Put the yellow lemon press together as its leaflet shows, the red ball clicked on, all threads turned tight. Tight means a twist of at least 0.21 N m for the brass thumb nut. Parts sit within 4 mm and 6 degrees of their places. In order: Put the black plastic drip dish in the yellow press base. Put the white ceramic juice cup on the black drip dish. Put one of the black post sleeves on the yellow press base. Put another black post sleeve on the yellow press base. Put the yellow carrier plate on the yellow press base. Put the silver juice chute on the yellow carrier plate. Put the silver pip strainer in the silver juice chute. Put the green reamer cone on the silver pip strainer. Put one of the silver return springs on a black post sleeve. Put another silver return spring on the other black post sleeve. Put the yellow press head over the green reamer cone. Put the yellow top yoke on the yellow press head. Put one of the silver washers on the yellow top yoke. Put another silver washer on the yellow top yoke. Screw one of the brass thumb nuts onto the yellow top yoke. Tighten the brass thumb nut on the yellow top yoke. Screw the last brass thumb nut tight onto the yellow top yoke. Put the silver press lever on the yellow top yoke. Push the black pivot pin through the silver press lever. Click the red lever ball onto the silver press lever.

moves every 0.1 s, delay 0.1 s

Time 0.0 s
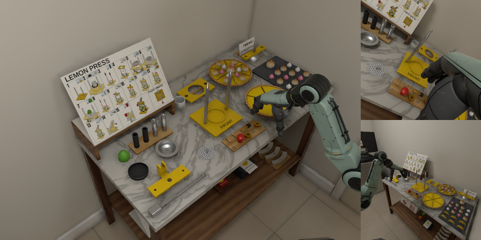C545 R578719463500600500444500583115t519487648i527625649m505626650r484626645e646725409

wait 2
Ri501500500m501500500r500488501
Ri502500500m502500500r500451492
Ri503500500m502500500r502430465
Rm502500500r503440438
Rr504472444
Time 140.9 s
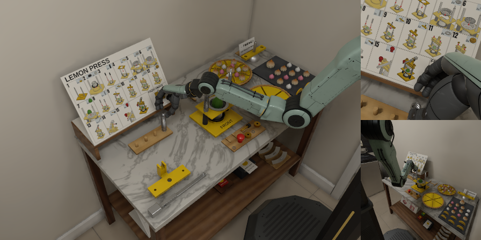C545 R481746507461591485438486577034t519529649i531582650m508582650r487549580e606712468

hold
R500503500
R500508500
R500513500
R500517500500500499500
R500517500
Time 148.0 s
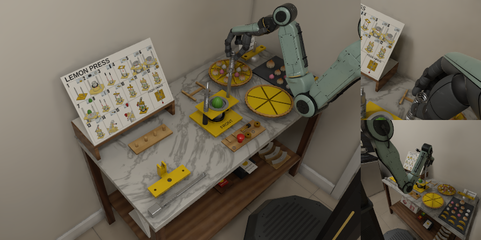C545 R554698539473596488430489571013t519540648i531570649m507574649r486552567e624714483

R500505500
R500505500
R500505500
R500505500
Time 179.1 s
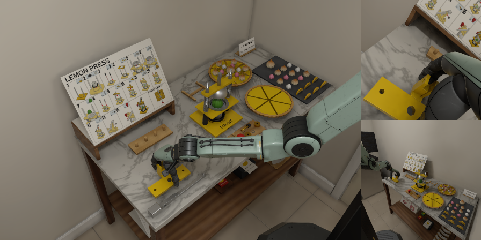C545 R485769440504600496436506577098t519497649i531615650m508615650r487549579e585679409

R500514500
R500510500
R500505500
hold
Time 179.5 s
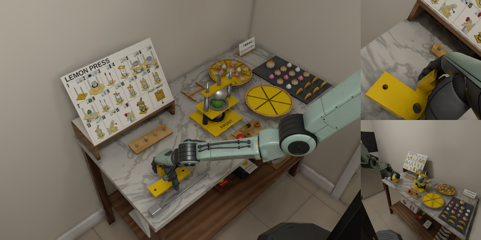C545 R484773440504600496436506577098t519497649i531615650m508615650r487549579e582678409

hold
Rt500501500m500498500
Rt500504500m500495500
Rt500508500m500491500
Rt500510500m500490500
Rt500510500m500495500
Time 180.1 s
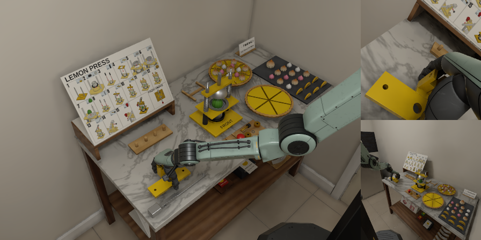C545 R485773440504600496436506577088t519504649i531615650m508607650r487549579e582678409

Rt500503500i500497500
Rt501515500i499490501m500492499r500500498
Rt501528498i499484501m499485498r500500496
Rt502533497i499485501m499483497
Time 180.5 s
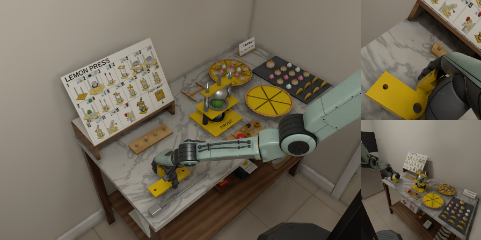C545 R485773440504600496436506577082t520506649i530608650m508607650r487549577e582678409

Rt502535496i500488500m499480497r500500497
Rt502535496m500480497r500500497
Rr500500497
Rr500501497
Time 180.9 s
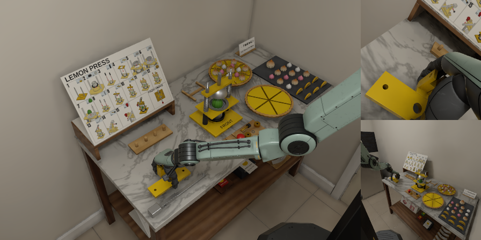C545 R485773440504600495436506577080t520507649i531607650m508606649r487549573e582678409

Rr500501497
hold
Rr500501497
hold
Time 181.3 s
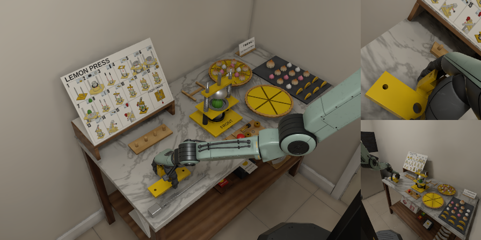C545 R485773440504600496436506577080t520507649i531607650m509606649r487550570e582678409

R500501500
R500501499r500501498
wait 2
R500494500
R500486500
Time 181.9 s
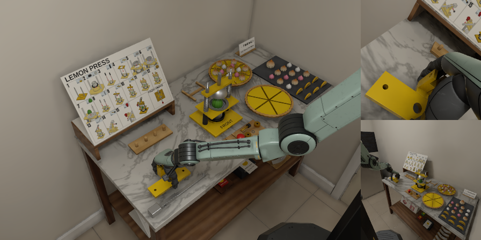C545 R485773440504600495436506577080t520507649i531607650m509606649r487551567e583678409

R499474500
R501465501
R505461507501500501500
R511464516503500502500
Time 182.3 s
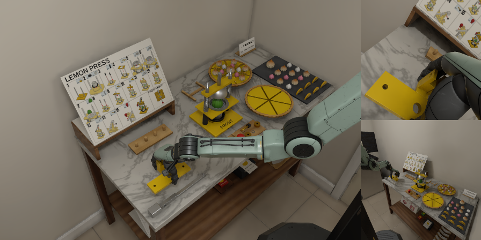C545 R485761440503600496436505577080t520507649i531607650m509606649r487551567e590682408

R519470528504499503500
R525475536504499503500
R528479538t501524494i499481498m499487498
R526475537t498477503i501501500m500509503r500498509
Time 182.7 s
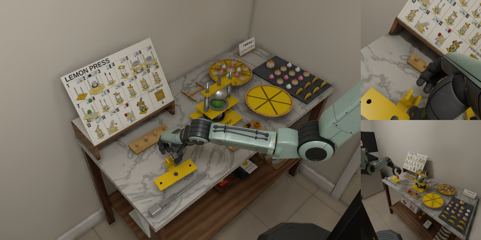C545 R495747455498600502435498576029t521541645i530593650m508586647r487551567e602687410

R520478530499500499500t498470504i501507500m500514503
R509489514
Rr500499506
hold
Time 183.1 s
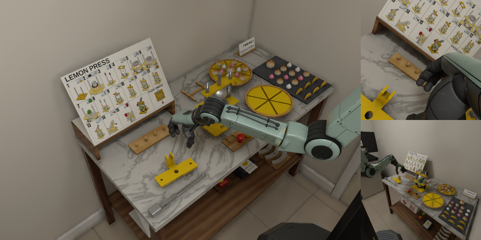C545 R500741463499600500435499576067t519513649i531600650m508600650r487549576e605688412

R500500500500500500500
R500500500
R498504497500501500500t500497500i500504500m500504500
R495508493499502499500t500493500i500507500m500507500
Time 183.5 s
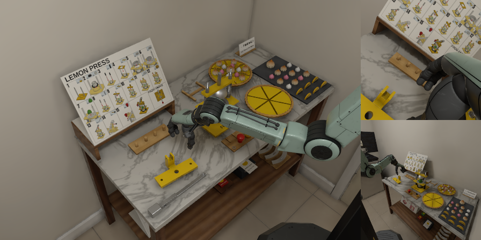C545 R500742462499600500435499576069t519512649i531600650m508600650r487548580e604687412

R491515487498503499500t500490500i500510500m500510500
R487520482498504498500t500489500i500511500m500511500
R486523480498505498500
R486522480498505498500
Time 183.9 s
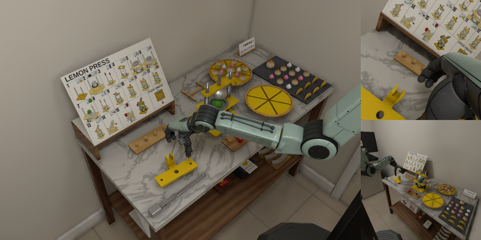C545 R496749456501600498439503580093t519500649i531613650m508612650r487548580e598685411

R490517485498504499500
R494510490
R498505495500501500500
hold
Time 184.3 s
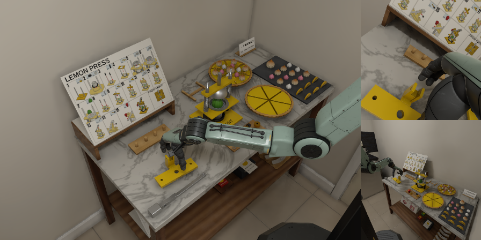C545 R492756450503600496444505582097t519498649i531614650m508614650r487548580e594684410

hold
R500505501
R499511501499500499500
R499516500
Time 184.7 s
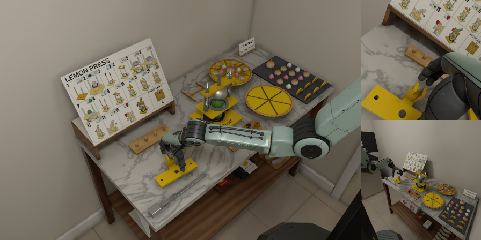C545 R492757450503600496444505583097t519498649i531614650m508614650r487548580e593683411

R499519500
R500521500
R500519500
R500517500
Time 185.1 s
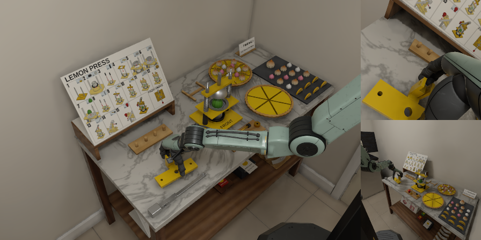C545 R492766450504600495444507583097t519498649i531615650m508614650r487548580e590682411

R500516500
R501514500
R500510500
R500505500
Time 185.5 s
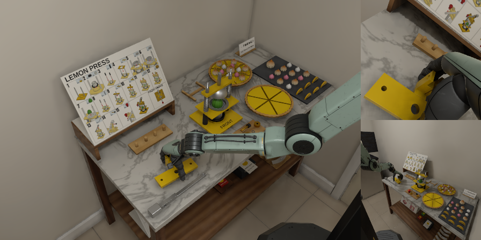C545 R492772450504600495444506583097t519498649i531615650m508614650r487548580e587680412

hold
hold
Rt500501500i500501500m500498500
Rt500505500m500494500
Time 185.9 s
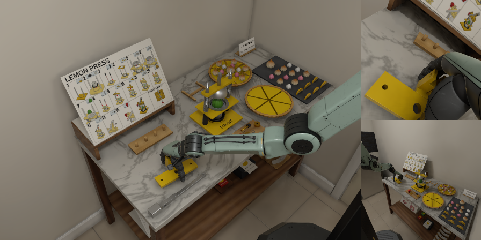C545 R492773450504600495444506583098t519498649i531615650m508614650r487548580e587680412

Rt500508500m500491500
Rt500510500m500489500
Rt500509500i500501500m500495500
Rt500504500i499498500m500498500
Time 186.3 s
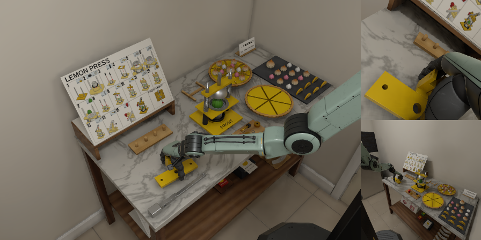C545 R492773450504600495444506583087t519505649i531616650m508607650r487548580e587680412

Rt501516500i499490501m500492499r500501497
Rt501529498i499484501m500485498r500500496
Rt502534497i499485501m500482497
Rt502536496i500489500m500480497r500500497
Rm499479497r500500497
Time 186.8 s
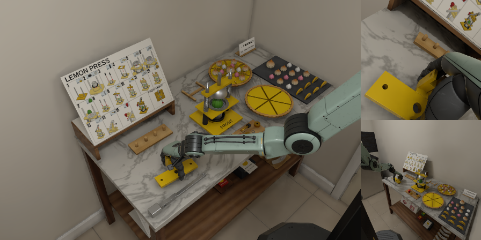C545 R492773450504600495444506583081t520507649i530607651m508606649r487548576e587680412

Rr500500497
Rr500501497
Rr500501497
hold
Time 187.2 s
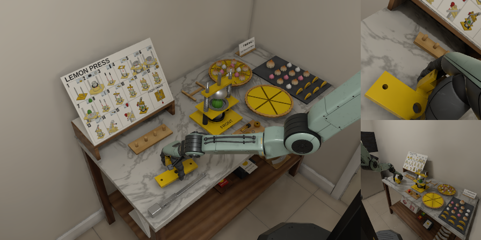C545 R492773450504600495444507582080t520507649i531607650m508606649r487549571e587680412

R500499500r500501497
R500494500
R499488500
R499484500t501536495r500501498
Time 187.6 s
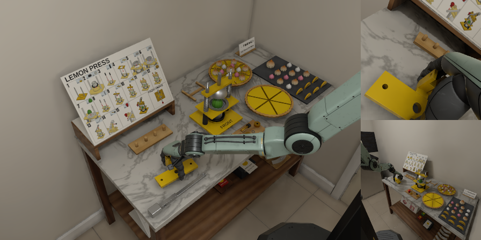C545 R492771450504600495444506583080t520507649i531607650m508606649r487550569e589681412

R500485500
R501489500
hold
hold
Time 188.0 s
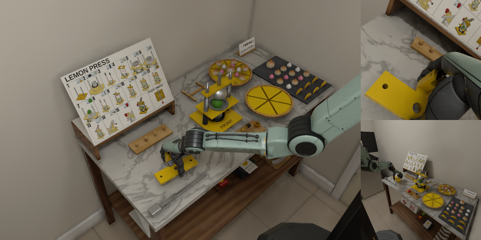C545 R492767450503600495444506583080t520507649i531607650m508606649r487551567e590682411

R499499500
R499497500
R500492500t500535496
R500485500
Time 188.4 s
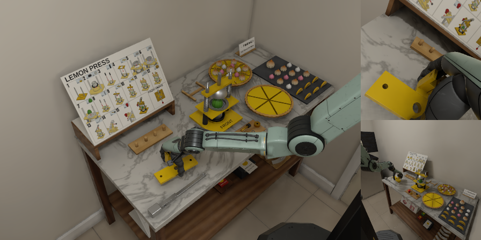C545 R492767450504600495444506583080t520507649i531607650m508606649r487551567e591682411

R502475502
R504467506
R510464514499499500500
R517464523499499499500
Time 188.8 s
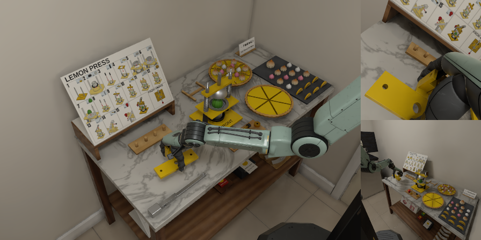C545 R493755452503600495444506583080t520507649i531607650m508606649r487551567e595684411

R521464529499499499500
R523465531499499499500
R523466531499499499500
R523466531499499498500
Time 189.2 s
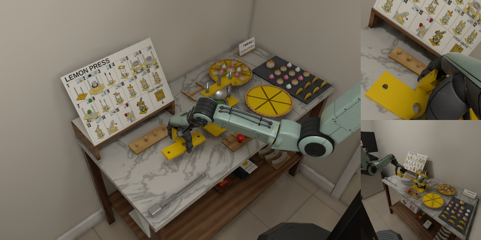C545 R502740465504600494443507582080t519507649i531607650m508606649r487551567e602686415

R523465532499499498500
R522465532499499499500
R522467533499499499500
R522468534499499499500
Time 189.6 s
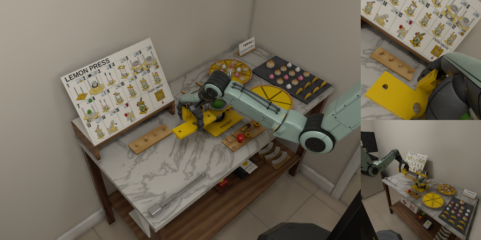C545 R513724480505600492441509580080t519507649i531607650m508606649r487551567e603686420

R522469536500499499500
R522471537500498499500
R521474539
R521477540500498500500
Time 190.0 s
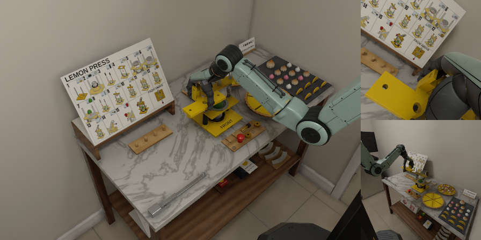C545 R523712496506599492439510579080t519507649i531607650m508606649r487551567e603684428

R520480542
R518484545501498500500
R517488546502497500500
R516491545
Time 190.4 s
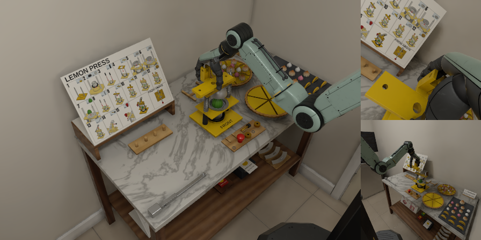C545 R530706513506600492437510577080t519507649i531607650m508606649r487551567e602679439

R515493542501498501500
R513496535501498501500
R508502522
R503507509
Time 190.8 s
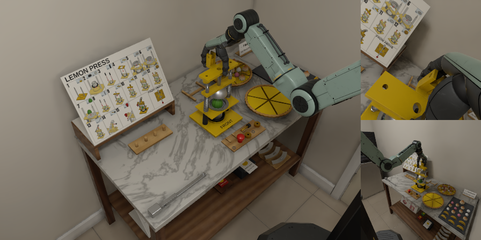C545 R537705531505600493434508575080t519507649i531607650m508606649r487551567e602675448

R501506501501500500500
hold
hold
hold
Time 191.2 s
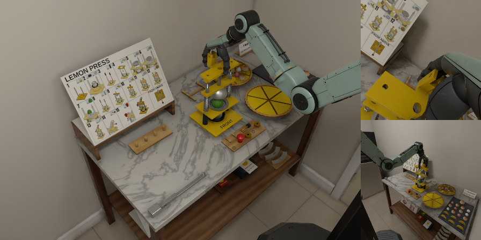C545 R537707531505600494434508575080t519507649i531607650m508606649r487551567e603675448

hold
R501500499
R501501498
R501502498
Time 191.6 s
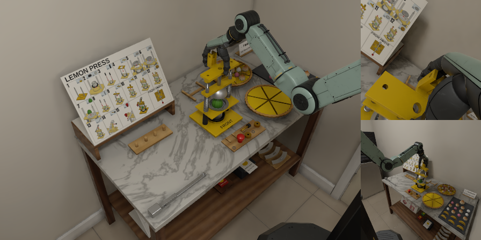C545 R537707531505600494434508575080t519507649i531607650m508606649r487551567e603676448

R501502499500501501500
R501503500
R500504500500500500500t500535495
R500504499
